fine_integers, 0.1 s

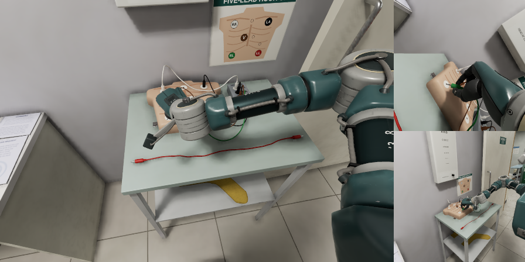R 561 -8 112, 46 -9 -89, 81 45 38, 2, tips 17 34 124, 16 57 125, 7 45 66, -10 42 58, -22 41 53. Base. Head -10 50. Camera 129 -16 528, 63 -11 -77, -17 -99 0
56051,-805,11212,14292,22682,2425,202,1665,3377,12446,1590,5701,12545,676,4458,6559,-1010,4205,5817,-2193,4123,5287,0,0,0,-1731,8722

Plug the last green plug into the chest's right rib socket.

56875,96,11722,12939,22139,-379,0,1662,3924,12348,1695,5108,12397,676,4457,6556,-1007,4204,5821,-2119,4079,5277,1,1,2,-1727,8720
